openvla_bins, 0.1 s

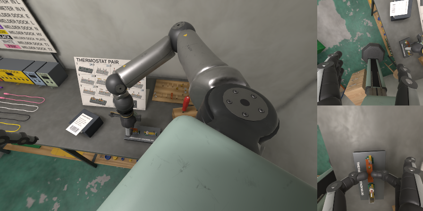R -141 126 684, -1 61 79, 12 -78 61, 5, tips 0 -13 129, 23 88 140, 0 9 131, -23 89 140. L -335 122 247, 0 61 79, 62 -62 48, 126, tips 0 76 145, 23 -74 147, 0 -74 147, -23 -74 147. Base. Head -52 52. Camera 673, 0 -61 -79

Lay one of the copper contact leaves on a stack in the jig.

128 129 130 128 128 128 0 128 128 128 128 128 128 128 128 128 128 128 128 128 128 128 128 128 128 255 128 128 128 128 128 128 128 128 128 128 128 128 128 128 128 128 128
